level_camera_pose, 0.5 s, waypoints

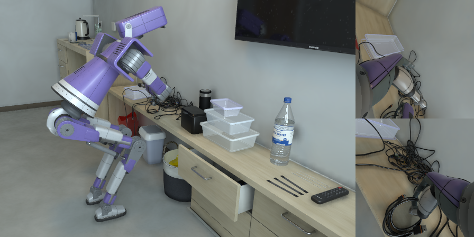R -133 628 2117, 2 100 1, 55 -2 84, 0, tips 18 31 106, 20 46 106, 6 44 64, -10 42 57. L -244 370 2212, 97 23 -11, -1 -38 -92, 96, tips 15 12 123, 21 -106 124, 4 -106 125, -13 -107 122. Camera 1145, 1 32 95, 100 -2 0
R467657779502600501555498584000t500500500i500500500m500500500r500500500 L439593803597523489499462408096t500500500i500500500m500500500r500500500

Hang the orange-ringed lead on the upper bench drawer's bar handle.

R464639774503599513555488583000t500503498i501495498m500501499r500501499
